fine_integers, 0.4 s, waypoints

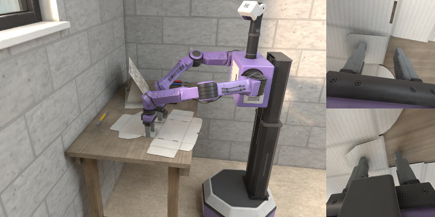R 564 32 21, 0 1 -100, -23 -97 -1, 55. L 613 247 28, -1 0 -100, 23 97 -1, 55. Base. Camera 451 1560 801, 6 -90 -43, -100 -7 0
56377,3194,2082,-31122,3587,-10,5466,61337,24694,2759,-3624,-31158,76,5504,0,0,0

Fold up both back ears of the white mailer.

55890,2027,7506,-31212,3634,13,5500,61357,25916,7595,-3640,-31151,88,5500,0,0,4
